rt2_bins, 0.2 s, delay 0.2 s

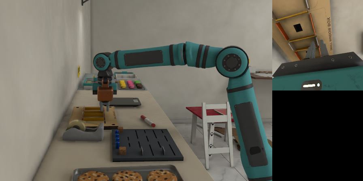R 578 -514 49, 0 0 -100, -95 30 0, 18. Base. Camera 999 682 404, -43 -88 -20, -90 43 3

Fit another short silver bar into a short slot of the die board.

0 130 165 131 128 128 127 214 128 128 128
